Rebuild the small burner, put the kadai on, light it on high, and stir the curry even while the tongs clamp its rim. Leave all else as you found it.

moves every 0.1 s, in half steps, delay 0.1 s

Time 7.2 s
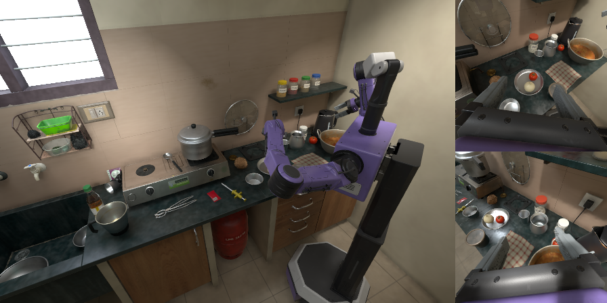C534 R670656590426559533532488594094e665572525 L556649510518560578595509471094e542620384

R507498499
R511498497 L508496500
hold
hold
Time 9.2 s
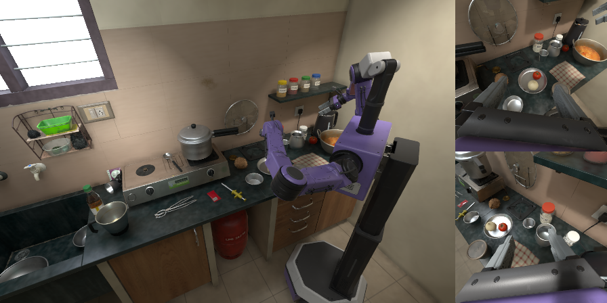C534 R647654594429564529530490595058e655572516 L554649508515560579596510474094e542620381

R351530517489506486489e475508477
R356534516490506487500e489504491
R361534516492506489490e480510506
R363538517492504489500e479510521
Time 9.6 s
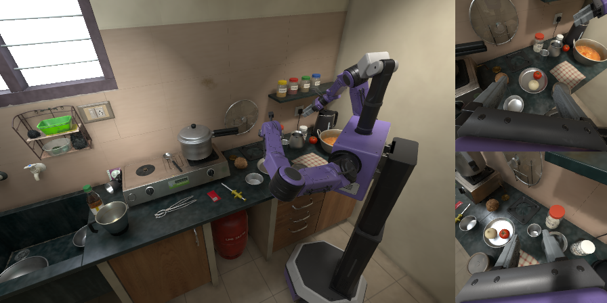C534 R621660597436572527532493594037e649574512 L552649508516560579596509474094e542620381

R360542517490504487492e483510539
R357548517490504487500e481514555
R358552516492506489497e473522561
R366560517490506490500e463532568
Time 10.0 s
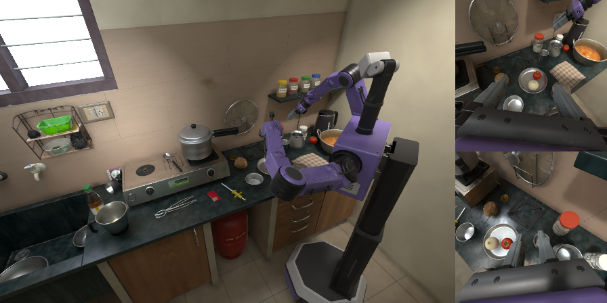C534 R594669600443579524535497594026e644577521 L553649508516560579596510474094e542620381

R374568515492506491500e451544568
R391584515492504491500e447554572
R411602512494504494500e443564565
R439622509496502496500
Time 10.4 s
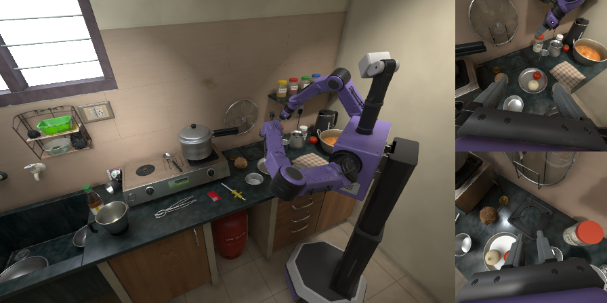C534 R576680602448583521537499593026e637583529 L553649508515560579596510474094e542620381

R465636504
R486640503
R499636501e487568578
R504612501
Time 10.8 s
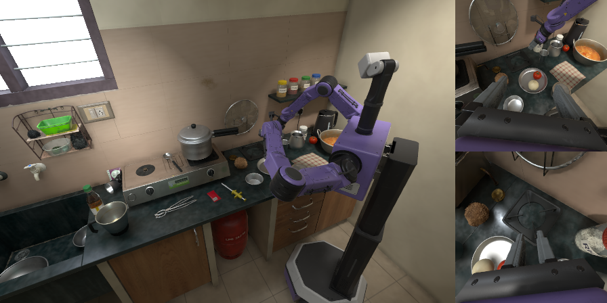C534 R569703603449584520537500593026e630595542 L553649508516560579596510474094e542620381

R503584500
R503546500
R501520499
hold
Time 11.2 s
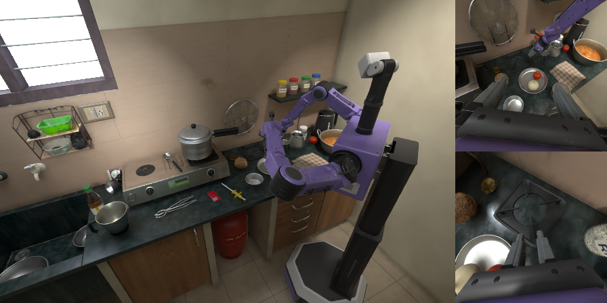C534 R569717603449584520537500593026e628604551 L553649508516560579596510474094e542620381

hold
R501500501
hold
hold
R500500500
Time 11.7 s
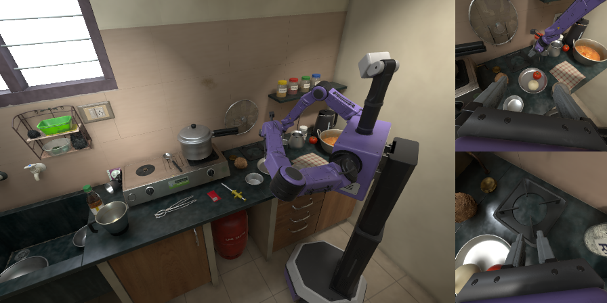C534 R569717603449584520537500593026e628604552 L553649508516560579596510474094e542620381

hold
hold
R491510503
R484524507
R470544513
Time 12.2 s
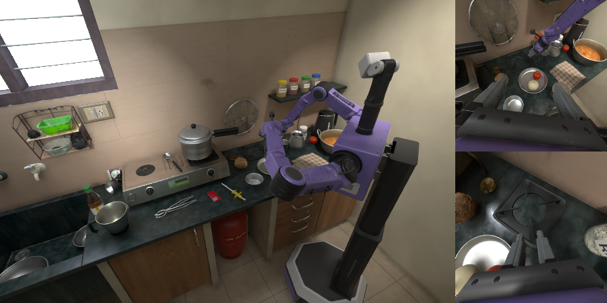C534 R569718603449584520537500593026e628605552 L553649508516560579596510474094e542620381

R459562518
R449572522
R449574522
R455564519
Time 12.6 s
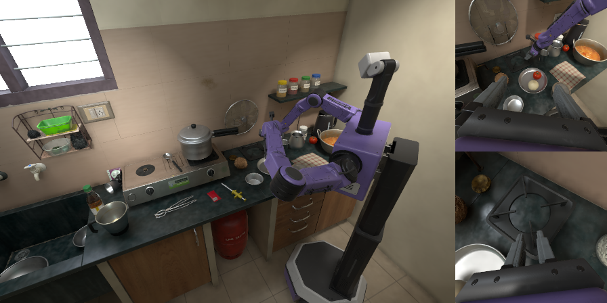C534 R561729606450584520537500593026e624616554 L553649508516560579596510474094e542620381

R465552515
R474534511
R484522507
hold
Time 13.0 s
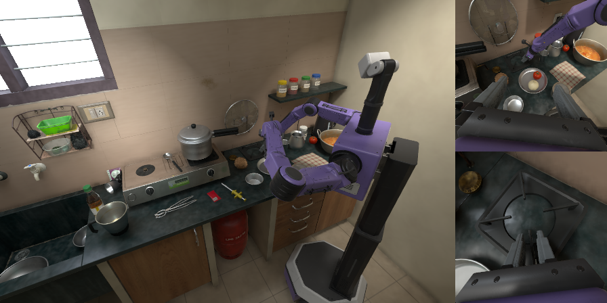C534 R555738609450584520537500593026e620629555 L553649508516560579596510474094e542620381

hold
hold
hold
hold
R500500500500500500474
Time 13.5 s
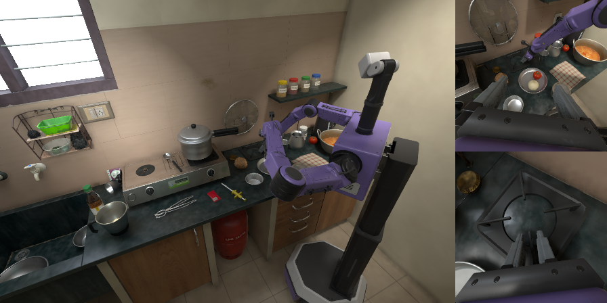C534 R555739609449584520537500593026e620631555 L553649508516560579596510474094e542620381

hold
hold
hold
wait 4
R500488500
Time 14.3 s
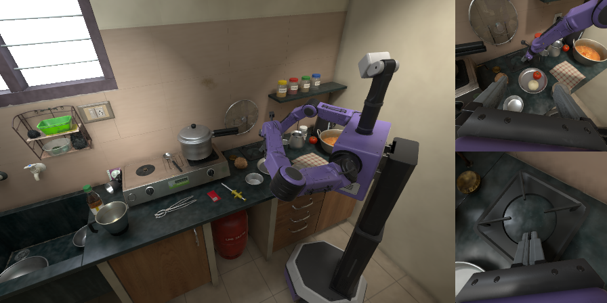C534 R555739609449584520537500593005e620631555 L553649508516560579596510474094e542620381

R500476500
R496460501493496501500e499476490
R493450499486492506500e506476500
R487450493469486514500
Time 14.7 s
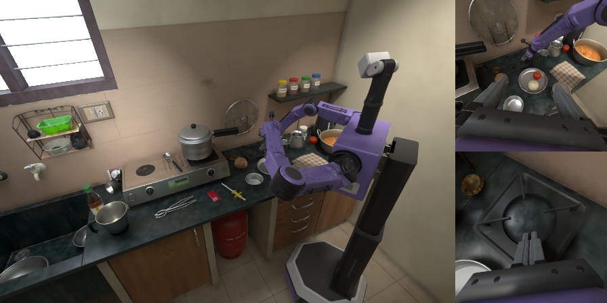C534 R555735609449584518536502593005e619628554 L553649508516560579596510474094e542620381

R486454486456484521500
R493448470450482527500
R506434455450484529500
R519410434462490529500
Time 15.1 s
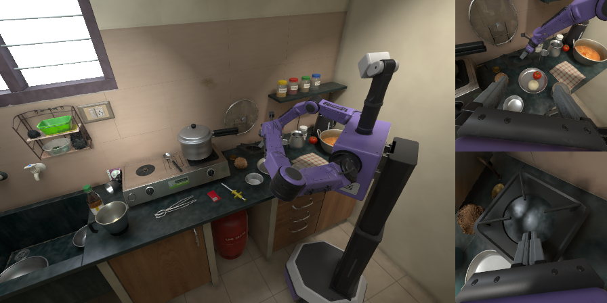C534 R553726605440579491525529592005e624628560 L553649509516560579596509474094e542620381

R532394418472496525500e556398512
R539384408484502521500e559374489
R546384407494504517500e564370474
R547386408500508514500e571372461
